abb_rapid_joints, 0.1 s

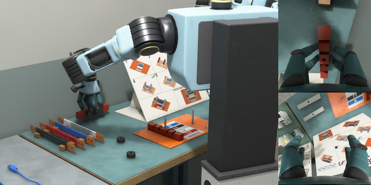R joints 95 39 -82 87 94 -102 -41, 520 -180 1139, 0 0 -100, 0 100 0, 112, tips 19 -66 131, 19 66 131, -19 66 131, -19 -66 131. L joints 53 41 -59 71 -117 85 51, 547 299 888, 0 0 -100, 89 46 0, 17, tips 19 15 130, 19 -18 130, -19 -17 130, -19 16 130. Torso joints 784. Base. Camera -1163 702 1511, 90 -32 -30, -34 -94 0
T_ROB_R: MoveAbsJ [95.5,38.9,-82.0,87.5,93.8,-101.6,-40.8], vmax, fine, tool0;
T_ROB_R: g_MoveTo 111.7;
T_ROB_R: Set_thumb [18.6,-65.9,131.2];
T_ROB_R: Set_index [18.6,65.7,131.2];
T_ROB_R: Set_middle [-18.6,65.7,131.2];
T_ROB_R: Set_ring [-18.6,-65.7,131.2];
T_ROB_L: MoveAbsJ [52.8,40.8,-59.2,71.0,-117.5,85.0,51.3], vmax, fine, tool0;
T_ROB_L: g_MoveTo 16.7;
T_ROB_L: Set_thumb [18.6,15.3,129.6];
T_ROB_L: Set_index [18.6,-17.6,130.2];
T_ROB_L: Set_middle [-18.6,-17.3,130.4];
T_ROB_L: Set_ring [-18.6,15.7,129.9];
Set_torso [784.1];
Set_base [0.0,0.0,0.0];

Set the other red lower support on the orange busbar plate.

T_ROB_R: MoveAbsJ [95.5,39.0,-82.0,87.5,93.7,-101.5,-40.8], vmax, fine, tool0;
T_ROB_L: MoveAbsJ [44.9,53.5,-58.1,92.6,-115.1,84.7,57.3], vmax, fine, tool0;
T_ROB_L: g_MoveTo 2.3;
T_ROB_L: Set_thumb [18.5,-15.1,111.0];
T_ROB_L: Set_index [18.6,26.6,97.4];
T_ROB_L: Set_middle [-18.6,27.7,96.4];
T_ROB_L: Set_ring [-18.6,-26.9,97.3];
Set_base [-0.1,-0.3,0.0];
